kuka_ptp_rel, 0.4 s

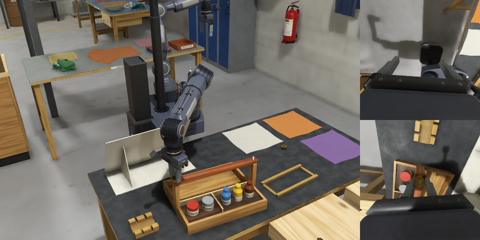R joints 109 37 -30 59 32 74 27, -228 -678 201, 0 0 -100, -28 96 0, 27. L joints -8 8 3 73 -21 102 7, 407 272 483, 0 0 -100, 0 -100 0, 110. Torso joints 591. Base. Camera -620 -1711 1060, 33 81 -48, 92 -40 -4

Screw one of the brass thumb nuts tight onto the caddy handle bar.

R: PTP_REL {A1 -0.11, A2 0.10, A3 -0.34, A4 -0.19, A5 0.23, A6 0.15, A7 1.89}
R: GRIP(0.1)
